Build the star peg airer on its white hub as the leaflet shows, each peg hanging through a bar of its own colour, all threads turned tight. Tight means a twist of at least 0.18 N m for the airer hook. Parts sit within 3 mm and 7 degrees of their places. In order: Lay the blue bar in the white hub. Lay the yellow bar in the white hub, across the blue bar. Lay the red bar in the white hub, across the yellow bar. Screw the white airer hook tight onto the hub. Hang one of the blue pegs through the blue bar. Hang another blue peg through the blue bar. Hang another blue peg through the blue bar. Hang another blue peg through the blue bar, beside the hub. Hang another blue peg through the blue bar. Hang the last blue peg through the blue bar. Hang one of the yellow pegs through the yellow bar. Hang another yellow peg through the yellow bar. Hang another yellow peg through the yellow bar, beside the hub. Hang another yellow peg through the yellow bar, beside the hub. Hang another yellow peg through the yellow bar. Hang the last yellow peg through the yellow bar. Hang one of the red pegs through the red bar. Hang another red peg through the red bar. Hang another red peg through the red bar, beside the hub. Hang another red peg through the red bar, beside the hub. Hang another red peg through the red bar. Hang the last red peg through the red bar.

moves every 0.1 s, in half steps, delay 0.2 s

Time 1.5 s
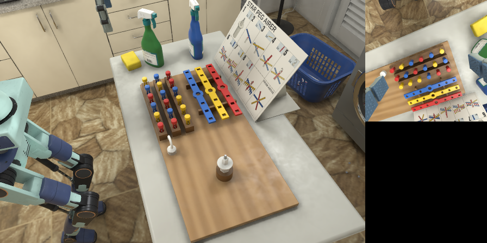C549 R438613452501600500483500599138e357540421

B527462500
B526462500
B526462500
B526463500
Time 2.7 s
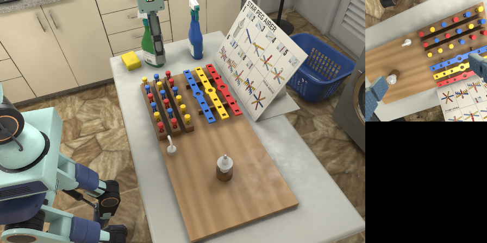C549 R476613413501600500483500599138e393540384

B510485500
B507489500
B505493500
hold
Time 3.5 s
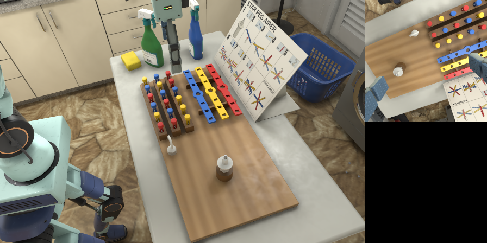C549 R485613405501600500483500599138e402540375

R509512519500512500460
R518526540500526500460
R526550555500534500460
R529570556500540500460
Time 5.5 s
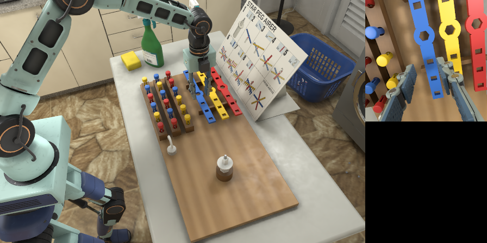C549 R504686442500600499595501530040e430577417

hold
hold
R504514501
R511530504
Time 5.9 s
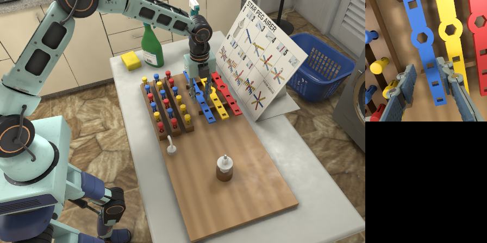C549 R504689442500600500596500529040e431577417

R508534503
R502528502
R500516498
hold
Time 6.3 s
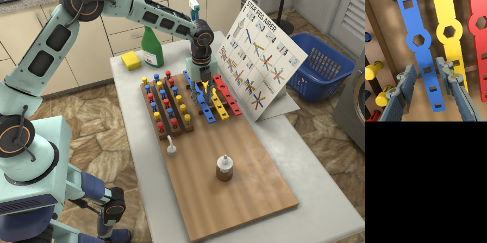C549 R505694443499600500596501529040e433581418

R500500500
hold
hold
hold
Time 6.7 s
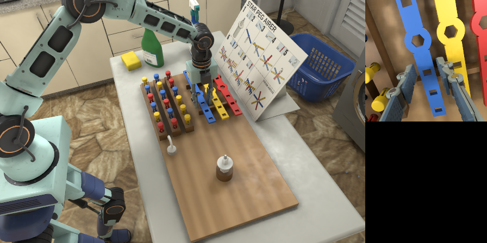C549 R505696442500600500596500529040e434582418

R500500500500500500460
hold
hold
hold
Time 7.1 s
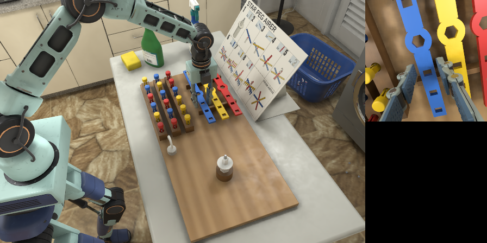C549 R505696443500600500596500529031e434582418

hold
hold
R502482498
R501452496
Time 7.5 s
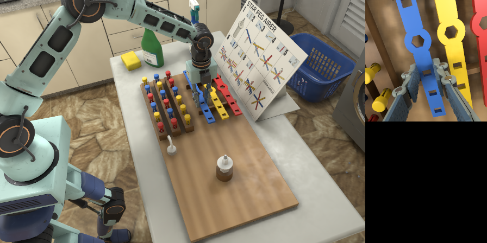C549 R505696443500600500596500529025e434582418

R503430479
R509426454
R516436429500500500500
R518454414
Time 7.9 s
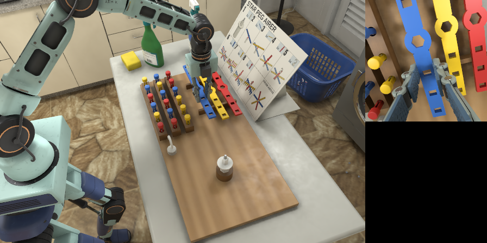C549 R506685439500600500596500529025e432577416

R519468408
R520476404
R520480404
R520482402
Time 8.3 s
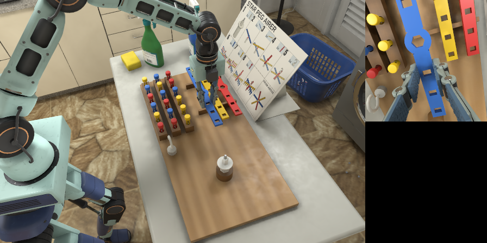C549 R510675417500600500596500529025e432566404

R520482402
R522484402e515492465
R522482404e515494467
R520482404
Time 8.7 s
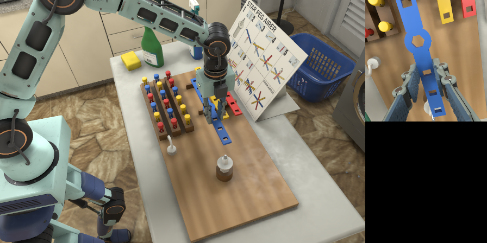C549 R515671395500600500596500529025e435563396

R520482402
R520484402
R520488404
R520494402
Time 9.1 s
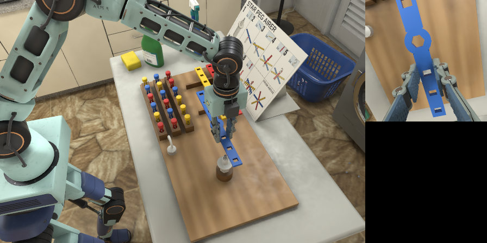C549 R518668377500600500596500529025e438562389

R518510418
R512528448
R505528477
R501514492
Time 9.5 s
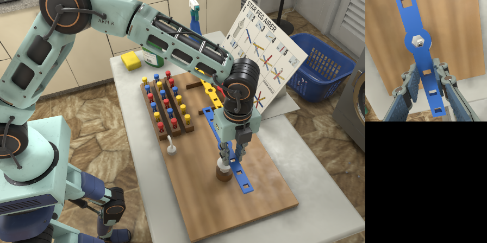C549 R522668357499600500596500529025e444564380

hold
hold
hold
R498512498
R497524496
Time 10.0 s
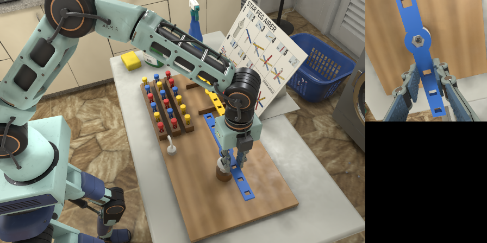C549 R522671356500600500596500529025e446565379

R499530496
R500530500
R498530502
R500528500
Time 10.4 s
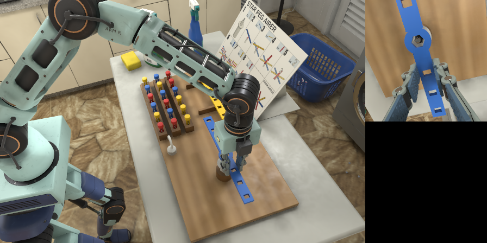C549 R522675355500600500596500529025e447567379

R500528498
R500528498
R500516500
hold
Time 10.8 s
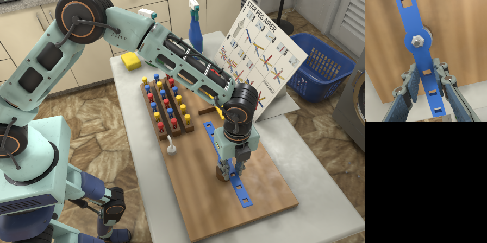C549 R522683355500600500596500529025e450570379

hold
R500500500500498500514
hold
R500500500500500500500
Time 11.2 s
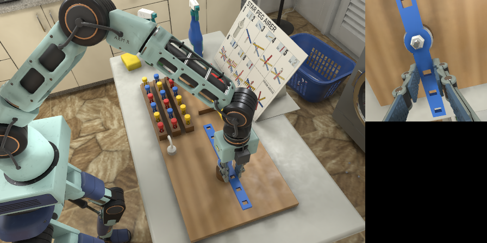C549 R522684355500600500596500529025e450570379

hold
R500494502
R499466504
R498438512
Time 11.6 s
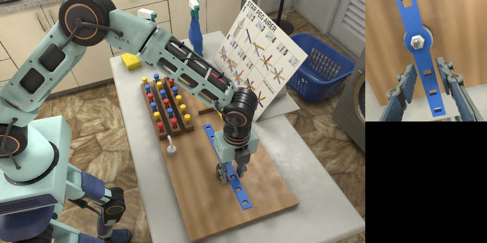C549 R522684355500600500596500530040e450570379

R498434543
R497446575
R496470596e474492546
R495488602
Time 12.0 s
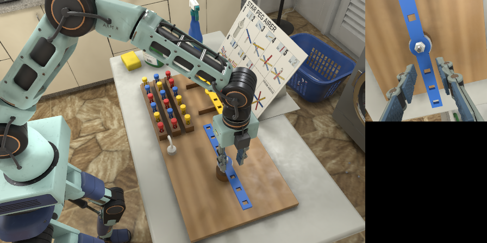C549 R522671364500600500596500530040e444565382

R493504604
R493508604
R493510604
R495510604
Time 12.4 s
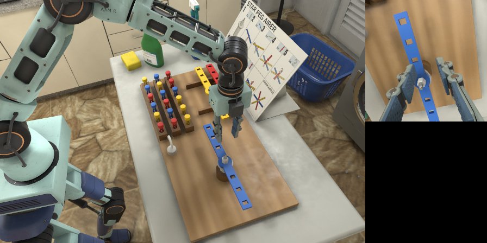C549 R520670387500600499596500530040e440566393

R495510602
R495508604
R493510604
R493514604
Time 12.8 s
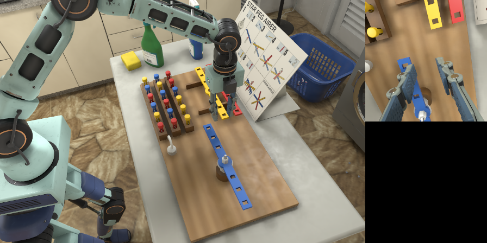C549 R519672410500600499596500529040e438570402

R495516600
R495522602
R495534600
R495544588
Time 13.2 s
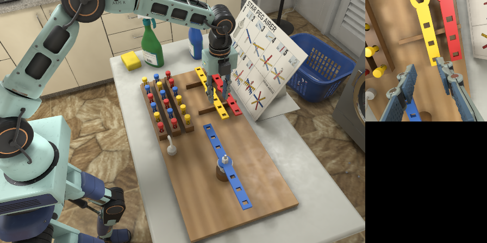C549 R518676433500600499595500530040e438578410

R498550557
R500548524e505532518
R501530506
hold
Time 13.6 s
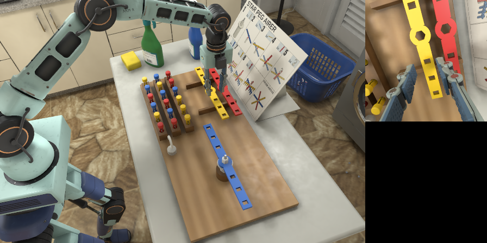C549 R518685446500600499596501530040e440586416

R500500500
hold
R500504500
R500518498
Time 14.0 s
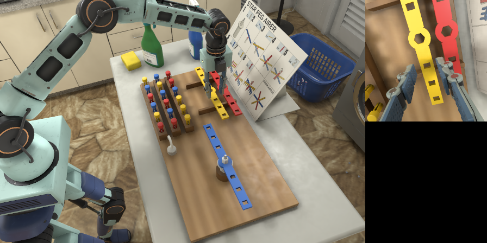C549 R518688446500600500596500530040e440588417

R500536498500502500500
R500540498
R500532500
R500516500
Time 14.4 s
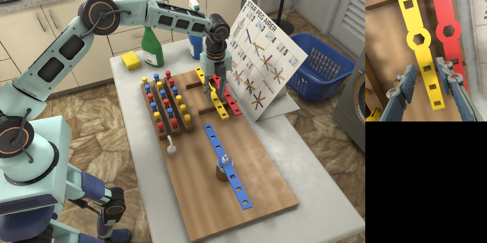C549 R518693446500600500596500529040e441590417

hold
hold
R500500500500500500460
hold
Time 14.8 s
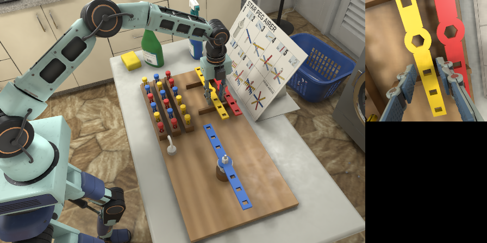C549 R518696446500600500596500529040e442592418

hold
hold
hold
hold
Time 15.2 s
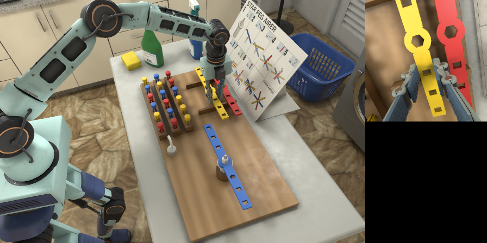C549 R518696446500600500596500529026e442592418

R500494500500498500500
R501464496500494500500
R502434486500488500500
R506422459500480500500
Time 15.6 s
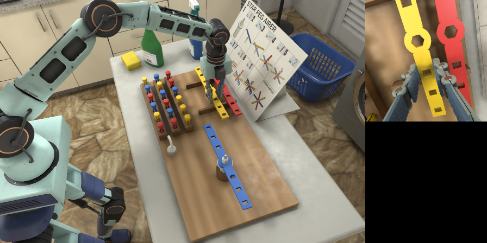C549 R518695446500600500595500530025e442592418

R512428433500472500500
R515446413500468502500
R516460403500464502500
R516472401500464500500
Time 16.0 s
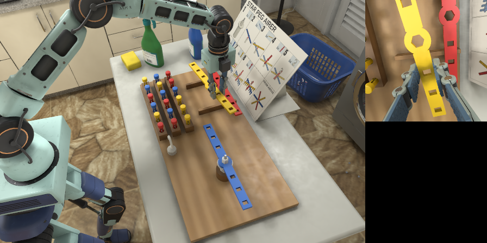C549 R519679435501600500589499546025e440581412

R515478399500464500500
R517480398500464500500
R517482398500464500500e511480454
R516482401500464500500
